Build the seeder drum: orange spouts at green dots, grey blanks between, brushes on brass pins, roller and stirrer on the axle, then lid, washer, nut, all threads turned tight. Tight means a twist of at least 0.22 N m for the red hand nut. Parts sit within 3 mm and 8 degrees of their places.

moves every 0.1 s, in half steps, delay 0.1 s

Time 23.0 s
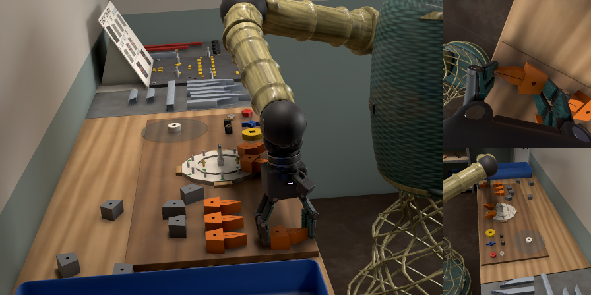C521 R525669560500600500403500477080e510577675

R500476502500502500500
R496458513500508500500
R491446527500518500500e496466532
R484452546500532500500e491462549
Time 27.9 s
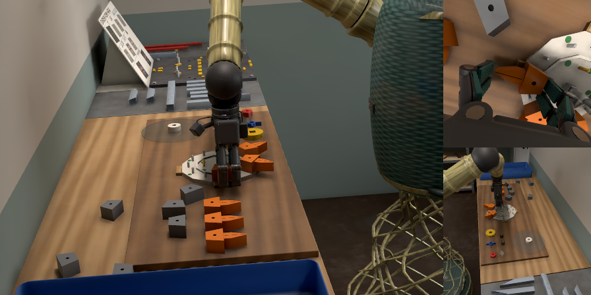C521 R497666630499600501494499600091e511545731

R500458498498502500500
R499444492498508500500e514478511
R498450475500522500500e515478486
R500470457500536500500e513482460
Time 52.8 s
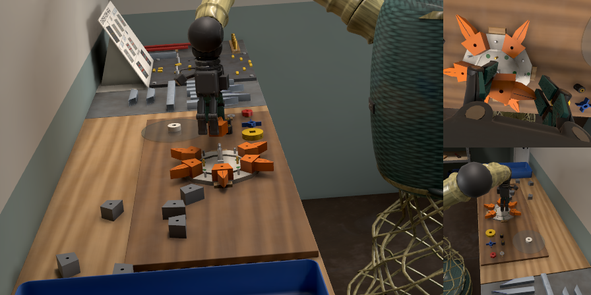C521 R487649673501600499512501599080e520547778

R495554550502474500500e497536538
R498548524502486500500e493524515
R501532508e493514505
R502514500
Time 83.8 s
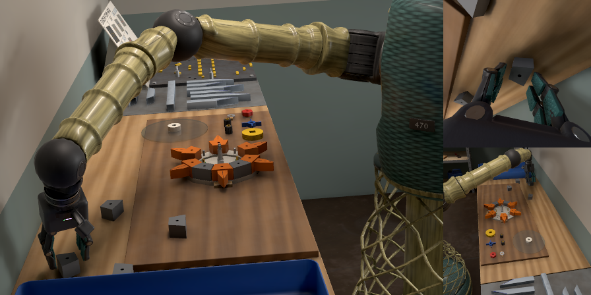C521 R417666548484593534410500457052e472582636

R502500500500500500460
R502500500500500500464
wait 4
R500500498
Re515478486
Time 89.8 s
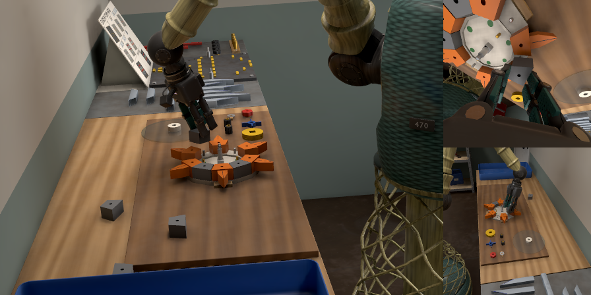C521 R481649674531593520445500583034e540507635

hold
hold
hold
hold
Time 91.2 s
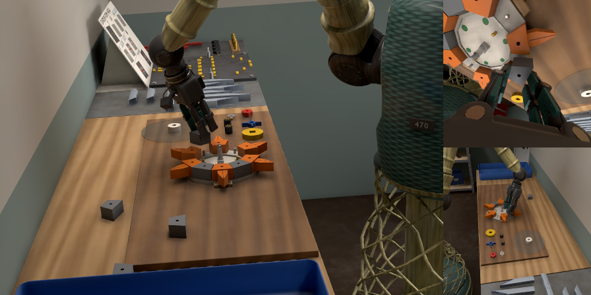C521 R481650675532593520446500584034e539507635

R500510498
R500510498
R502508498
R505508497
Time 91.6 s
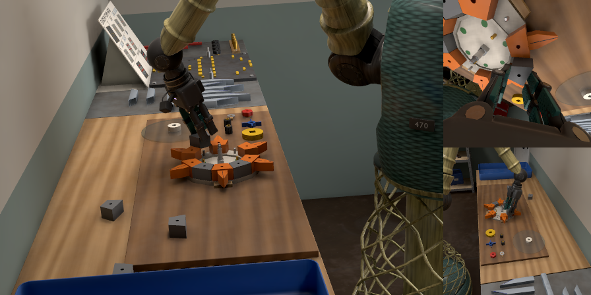C521 R481652675533592520446500584034e537508635

R503508496
R503508496
R503510496
R503510496
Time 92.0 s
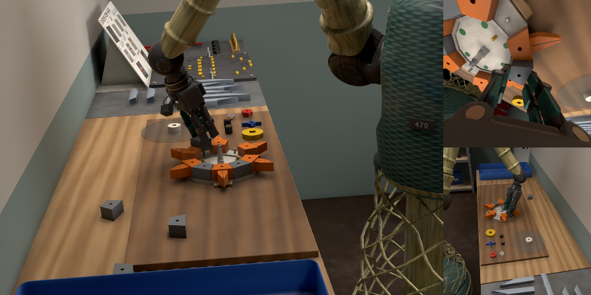C521 R481654674533592520446500584034e536509634

R502510498
R500510500
R500510500
R500510500
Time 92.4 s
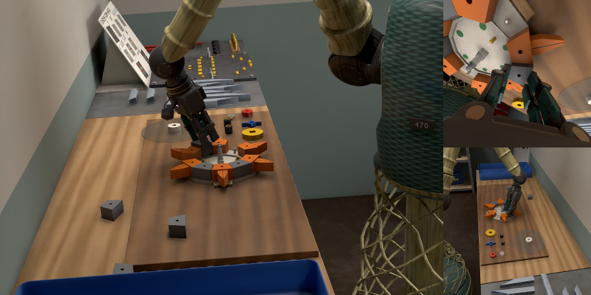C521 R481657674533592520447500584034e534510634

R502510500
R500510500
R500508500
R500506500
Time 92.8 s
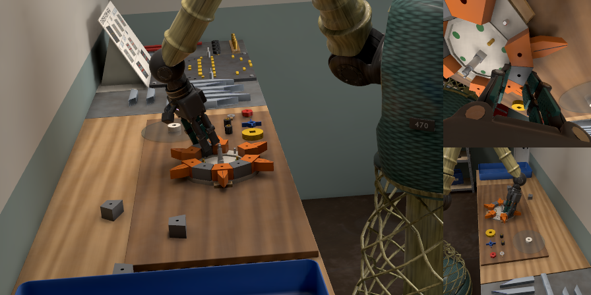C521 R481659674533592520446500584034e532511634

R500500500
hold
hold
hold
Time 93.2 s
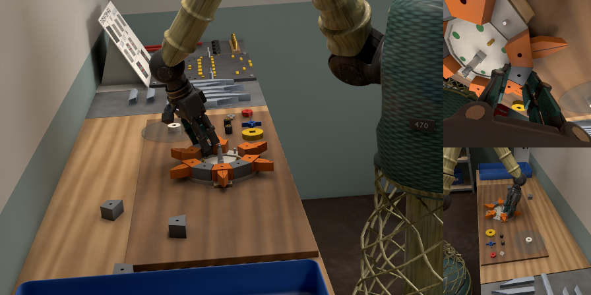C521 R481659674532592520446500584034e532511634

hold
hold
R500500498500500500510
R500500498500500500509
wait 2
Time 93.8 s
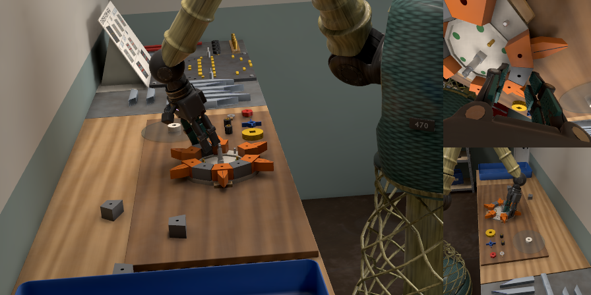C521 R481659673532592520446500584043e532511634

R502494500
R502484500
R500472498
R498460487500496502500
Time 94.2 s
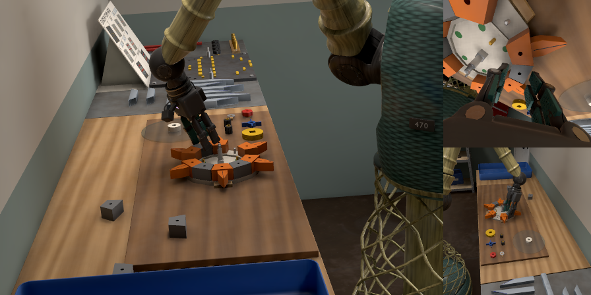C521 R481656673532592520446500584043e534510634

R493458470499494504500
R487472447497490508500
R481492425492484509509e533494488
R475502402490478512500e529498485
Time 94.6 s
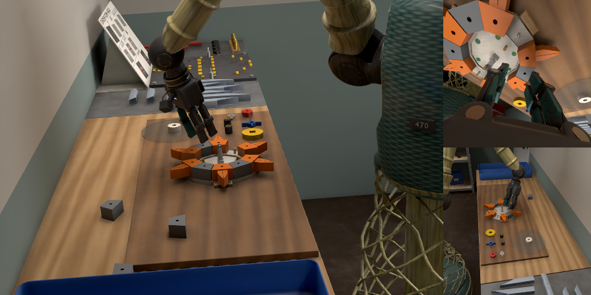C521 R479650665527594520441499581043e541507634

R472504383487476514500e527498485
R472504375485474514500e520498489
R468506372483472515500e512500492
R466508372483474513500
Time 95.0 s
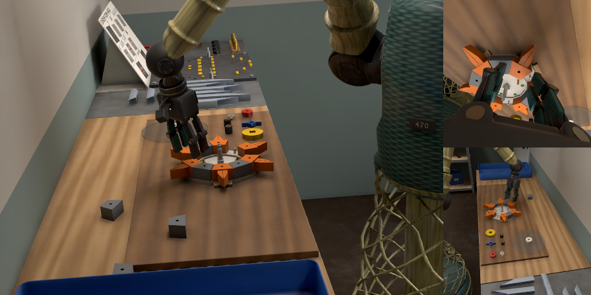C521 R473651640515598516427500569052e547507630

R468510370481474513500
R470512373481472513500
R468510372479472513500e478510500
R468510372480474511500e472512499
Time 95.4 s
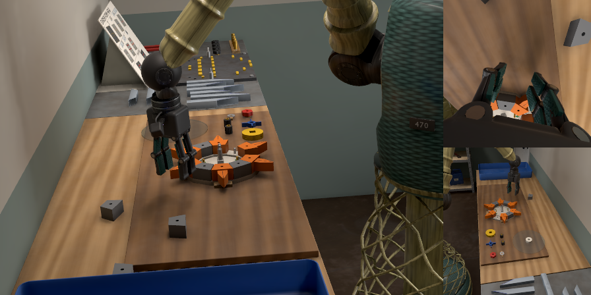C521 R466653613503600506415499552052e546509628

R468510370480474509500e461514501
R468508370478472508500e455518504
R468510372478472508500e449522503
R468510374479474506500e442526504
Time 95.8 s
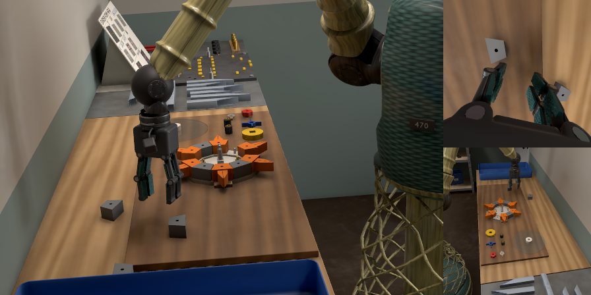C521 R458656582497600491405500532052e537514626

R468508370477474506500e435530503
R468510372477474504500e433536502
R467510376477474504500e429542501
R471510381477474504500e429548499
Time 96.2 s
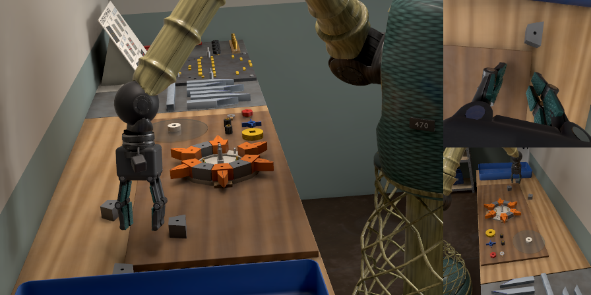C521 R452658558497597477401501515052e527520625

R473508391479476502500
R477508415484482501500
R483506438487486502500
R490504464492492501500
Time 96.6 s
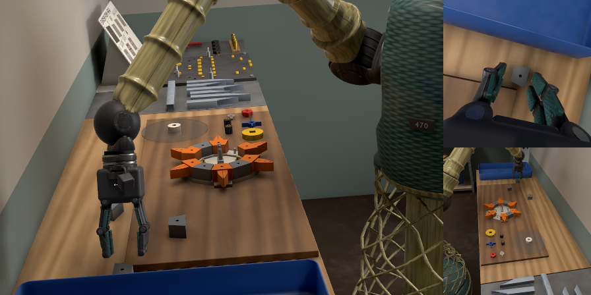C521 R447660535501594465400500498052e513532623

R495500483
R499502496
R500500500498500500500
R500500500
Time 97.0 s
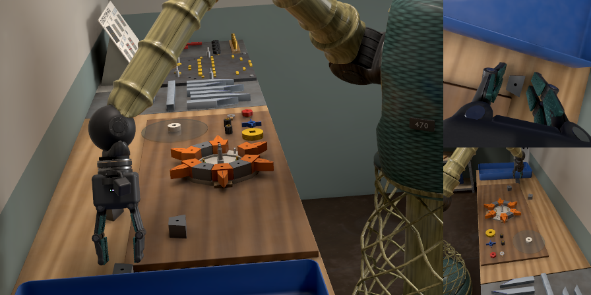C521 R446660533502593463400500497052e511533623

hold
R500502500
R500506500
R500512502
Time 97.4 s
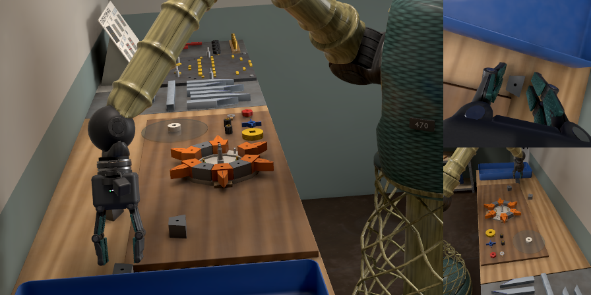C521 R446661533502593463400501497052e510533623

R498520502500502502500
R498524500
R500520498
R500514500
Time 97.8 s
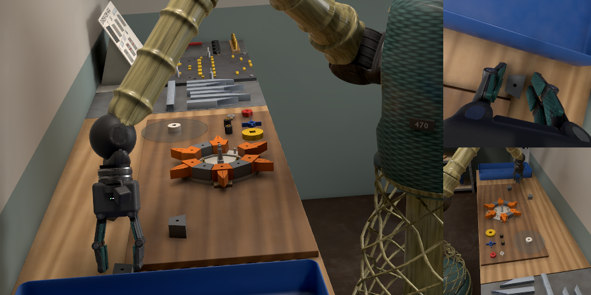C521 R445665533501593463400500498052e509536622

hold
hold
R502498498500500500460
R502498498500500500460
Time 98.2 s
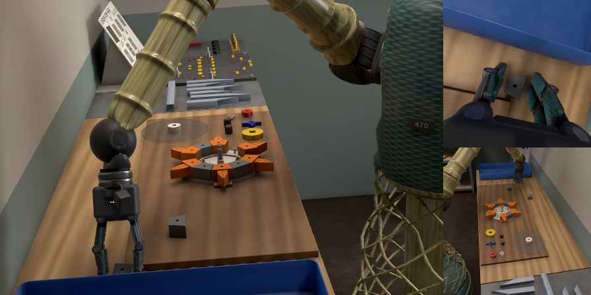C521 R445666533501593463400500498047e508536622

R502500500500500500460
R500500500500500500490
R500500500500500500490
R500500500500500500490
R502500500
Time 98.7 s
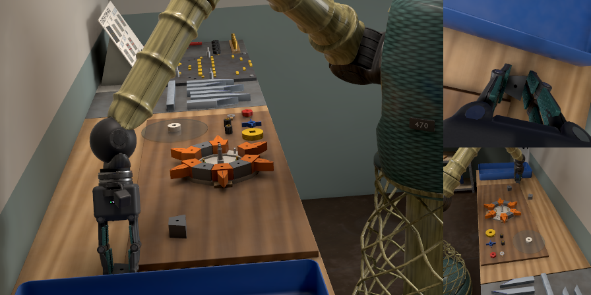C521 R445666533501593463400500498034e508536622

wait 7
R502500502
hold
hold
hold
R500488498
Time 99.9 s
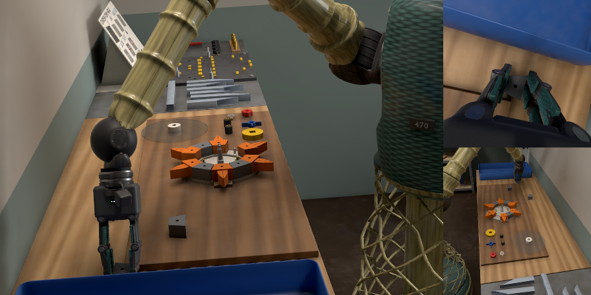C521 R446666533501593463400500498034e508536622

R500474500
R501448506
R505428515e527458521
R508426536e529448534
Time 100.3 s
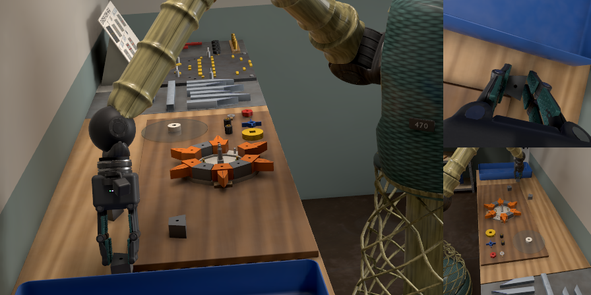C521 R446657535501593462400500498034e512530625

R512440557e522446549
R516464582e511448565
R518484603e503450576
R522496616500498498500e497454585
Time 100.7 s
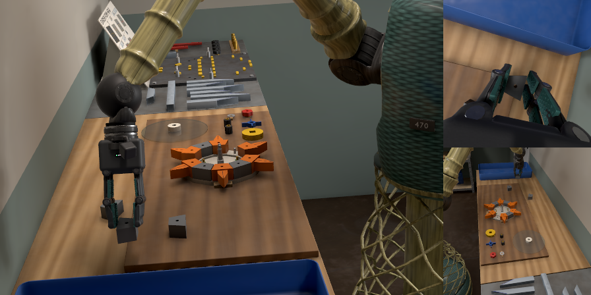C521 R449648548500593462400500498034e515521635

R525498622e498456589
R524500624e500460591
R524500624e502464594
R526500625e505466594
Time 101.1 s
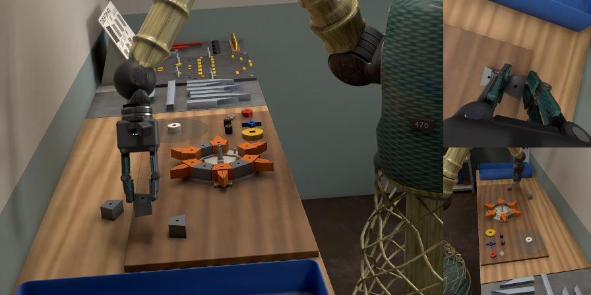C521 R454648574501592462400500497034e514511654

R524500626502498500500e508470593
R524500626e510474593
R524500626e514476594
R524500624e518480593
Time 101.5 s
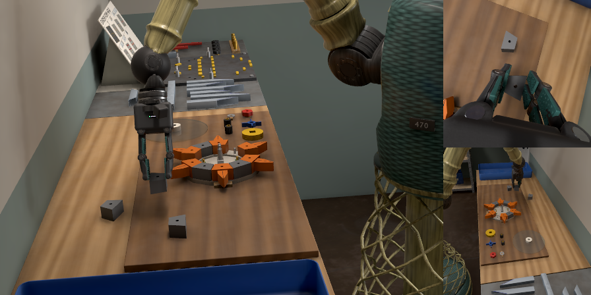C521 R459648601501592462400500496034e515505676

R524500624e522482593
R523500620e525486588
R522500614e534482561
R521500609502498500500e552472507
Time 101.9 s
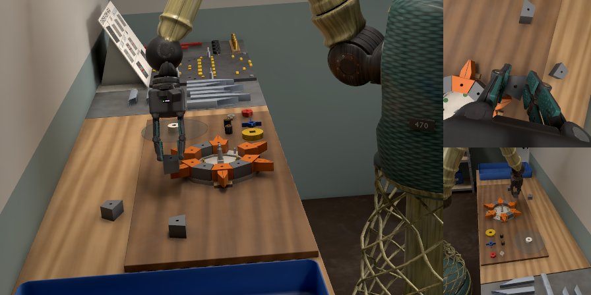C521 R465648627501592461400500496034e519501698

R522500605e561468464
R518498591e551474456
R514498572e535484466
R505504550e516492477
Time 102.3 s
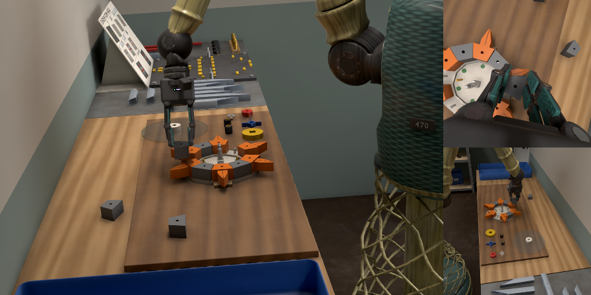C521 R469648650501592461400499495034e531495696

R504510525e500502490
R502508511
hold
hold
